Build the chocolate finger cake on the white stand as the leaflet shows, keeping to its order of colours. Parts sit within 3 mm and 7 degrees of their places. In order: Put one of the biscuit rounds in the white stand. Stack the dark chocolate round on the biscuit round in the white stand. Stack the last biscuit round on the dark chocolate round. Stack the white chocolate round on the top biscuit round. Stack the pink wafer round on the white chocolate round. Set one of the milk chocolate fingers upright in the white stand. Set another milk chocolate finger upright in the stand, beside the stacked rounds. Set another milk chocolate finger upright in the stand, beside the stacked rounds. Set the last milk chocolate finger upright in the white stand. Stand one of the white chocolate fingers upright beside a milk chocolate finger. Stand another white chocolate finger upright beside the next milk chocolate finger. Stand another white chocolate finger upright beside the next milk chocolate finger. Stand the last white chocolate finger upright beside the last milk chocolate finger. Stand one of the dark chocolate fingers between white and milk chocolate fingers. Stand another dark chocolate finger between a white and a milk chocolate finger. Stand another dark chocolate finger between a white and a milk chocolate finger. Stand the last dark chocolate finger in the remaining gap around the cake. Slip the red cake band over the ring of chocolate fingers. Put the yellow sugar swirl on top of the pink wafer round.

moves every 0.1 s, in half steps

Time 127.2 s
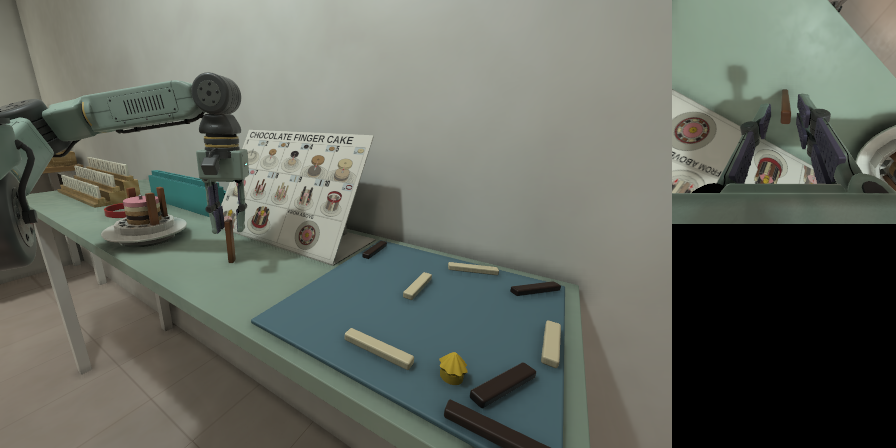C519 R445551405500600500400500501034e357507403

hold
hold
hold
R498498498e494488494
R496496498500500500476e492480490
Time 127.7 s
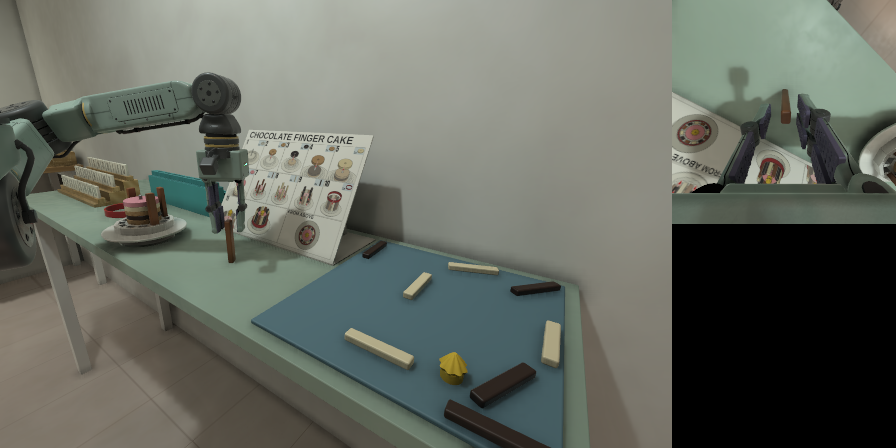C519 R445551404500600500400500502034e357507403

R496496500e494484492
Re496492496
hold
hold
